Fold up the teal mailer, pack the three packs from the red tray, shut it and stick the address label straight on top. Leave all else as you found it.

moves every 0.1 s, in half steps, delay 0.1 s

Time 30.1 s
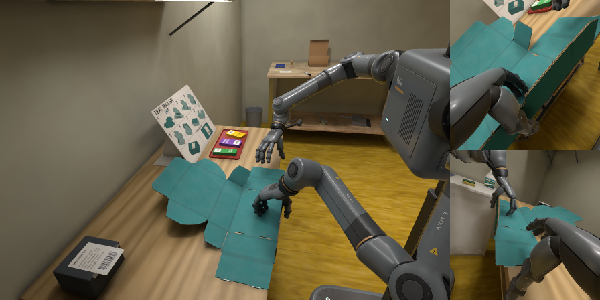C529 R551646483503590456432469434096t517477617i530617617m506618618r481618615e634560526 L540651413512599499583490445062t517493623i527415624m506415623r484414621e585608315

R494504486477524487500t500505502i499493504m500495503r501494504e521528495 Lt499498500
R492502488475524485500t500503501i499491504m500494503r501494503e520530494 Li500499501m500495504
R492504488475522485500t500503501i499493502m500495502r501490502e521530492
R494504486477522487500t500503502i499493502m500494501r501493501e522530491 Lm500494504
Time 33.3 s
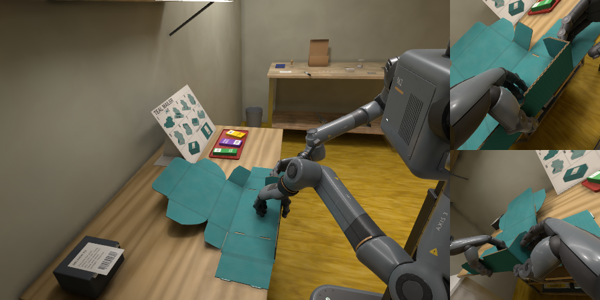C529 R553645445471527408405500530039t517518623i526573624m506575624r485575621e665594505 L539651413511599500583490445054t517488623i527413624m506422624r485424621e584608315

R505502442e479502508
R518502451501498499500e499500501
R516500468e506500497
Ri500499500e503500500
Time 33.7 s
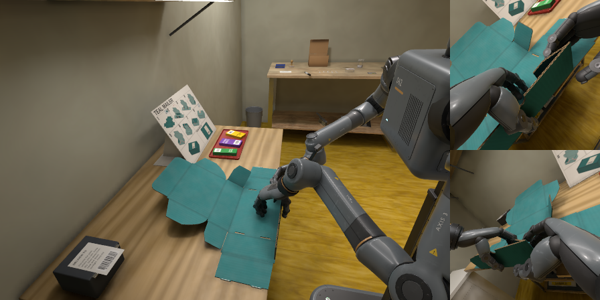C529 R553645433475527407404500526041t517518623i526577625m506575624r485575621e660594507 L539651413511599500583490445054t517488623i527413624m506422624r485424621e584609315

R488502519m500499500
R475502548i500498500
R482502570500504500500e511494500
R499502578500506500500e529490495
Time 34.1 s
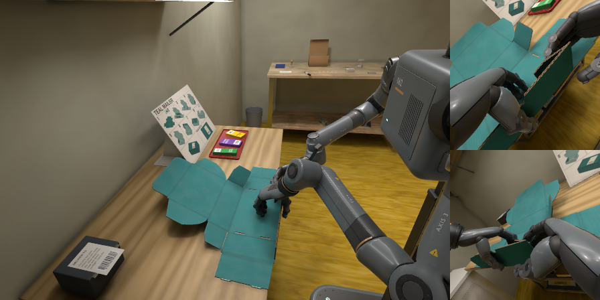C529 R552645436475528407403500526041t517518623i526576625m506575625r485575621e660594507 L539651413511599500583490445055t517488623i527413624m506422624r485424621e584609315

R505502554
R501502523499502499500
hold
hold
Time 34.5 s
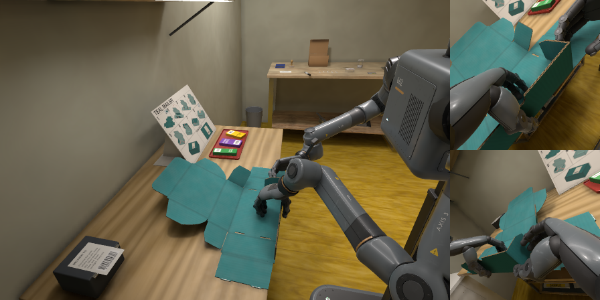C529 R552645447472527408404500529040t517518623i526575625m506575624r485575621e664593506 L539651413511599500583490445055t517488623i527413624m506422624r485424621e584609315

hold
hold
hold
R520498505503516500500t500498500i500502500m500502500r500502500
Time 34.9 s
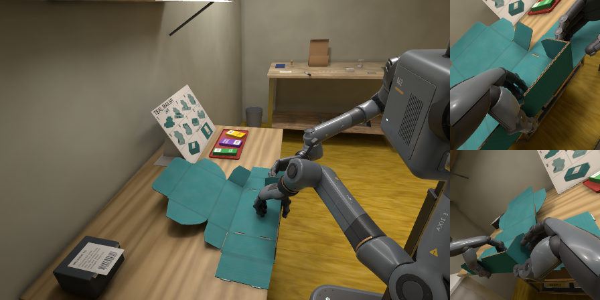C529 R552645447472527408404500529040t517518623i526575625m506575624r485575621e664593506 L539651413511599500583490445055t517488623i527413624m506422624r485424621e584609315

R543496510504532498500t500497500i500503500m500503500r500503500
R554498509504538498500t500496500i500504500m500504500r500504500
R551500506504538498500t500498500
R548506506506538497500t500496500i500504500m500504500r500504500
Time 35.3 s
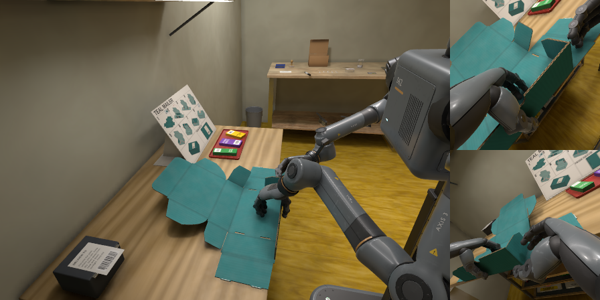C529 R560644449456530415411500546045t517516623i526578625m506578625r485578621e677591500 L539651413511599500583490445055t517488623i527413624m506422624r485424621e584609315

R545512504507538495500t500498500i500502500m500502500r500502500
R544518500505538494500t500496500i500504500m500504500r500504500
R535526497504536496500t500498500i500502500m500502500r500502500
R522540493503536497500t500494500i500505500m500505500r500505500
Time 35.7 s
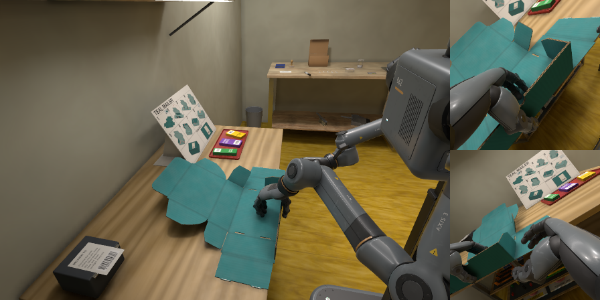C529 R569646450435535433428500569052t517513623i527581625m506581625r484582621e695590480 L539651413512599500583490445055t517488623i527413624m506422624r485424621e584609315

R507556490503534497500t500498500i500502500m500502500r500502500
R494570489500534497500t500493500i501506500m500507500r499506500e468530310
R483574489499532499500t500498500i500502500m500502500r500502500e439528327
R469554493500524500500t500493500i501506500m500506500r499506500e439526392
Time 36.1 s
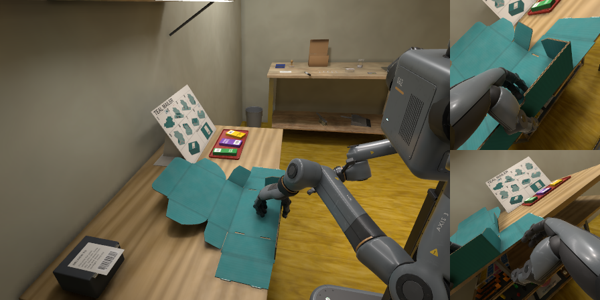C529 R572657450421537452448499585061t517508623i527586625m506586625r484586621e697594442 L539651413512599500583490445055t517488623i527413624m506422624r485424621e584609315

R457528496500514500500t500498500i500502500m500502500r500502500e456526468
R455508502499504499500t500493500i501507500m500507500r499507500e478528521
R458494505500496497500t500498500i500502500m500502500r500502500e495526555
R475472507503486494500t500493500i501507500m500507500r499507500
